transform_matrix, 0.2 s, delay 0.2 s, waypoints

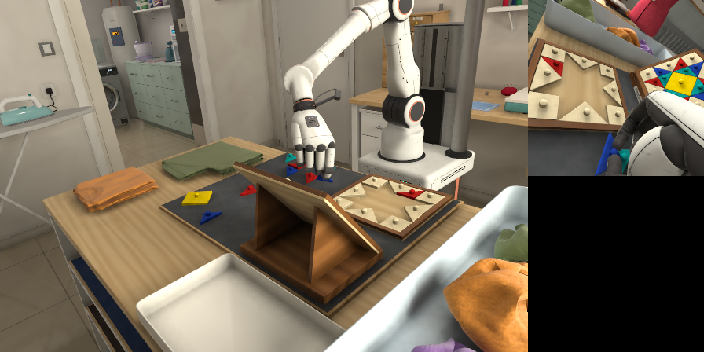R 546 64 55, 0 -1 -100, 49 87 -1, 1, tips 24 49 154, 26 80 157, 9 63 94, -14 59 84, -30 57 76. Base. Camera 1251 775 510, -53 -75 -40, -79 61 -10
matrix: -0.873 0.487 -0.004 0.546 0.487 0.873 -0.013 0.064 -0.003 -0.013 -1.000 0.055; gripper: 0.001; thumb: 0.024 0.049 0.154; index: 0.026 0.080 0.157; middle: 0.009 0.063 0.094; ring: -0.014 0.059 0.084; little: -0.030 0.057 0.076
base: 0.000 0.000 0.000

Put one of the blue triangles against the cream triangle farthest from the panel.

matrix: -0.799 0.601 -0.006 0.488 0.601 0.799 0.000 0.134 0.005 -0.004 -1.000 0.056; gripper: 0.000; thumb: 0.025 0.052 0.153; index: 0.027 0.078 0.156; middle: 0.009 0.062 0.095; ring: -0.014 0.059 0.085
base: 0.000 -0.001 0.000
